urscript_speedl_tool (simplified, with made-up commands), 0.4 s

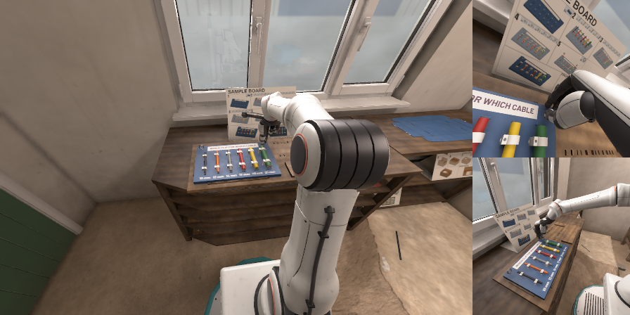R 146 513 708, 0 100 -1, 20 1 98, 0, tips 22 59 176, 30 85 178, 7 76 175, -14 57 94, -30 56 85. Base. Head -7 42. Camera 578, 0 67 74, 100 0 0

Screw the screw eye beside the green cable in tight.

speedl(in_tool([-0.001, 0.008, -0.002, 0.00, 0.00, 1.00]), a=5)
rq_move(255)
set_thumb([0.000, 0.003, -0.001])
set_index([0.000, 0.000, 0.000])
set_middle([0.000, 0.000, 0.000])
set_ring([0.000, 0.000, 0.000])
set_little([0.000, 0.000, 0.000])
set_base([0.000, 0.000, 0.000])
set_head([0.00, 0.00])
